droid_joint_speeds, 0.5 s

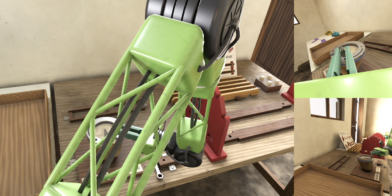R joints 17 46 121 73 94 13, 710 43 152, 0 100 -1, 100 0 0, 14. Torso joints 561. Base. Camera 173 -189 692, 79 21 -57, 30 -95 7

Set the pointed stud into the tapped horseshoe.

[0.00, 0.04, 0.00, 0.00, 0.01, -0.03, 1.00, 0.000, 0.000, 0.000, 0.000]
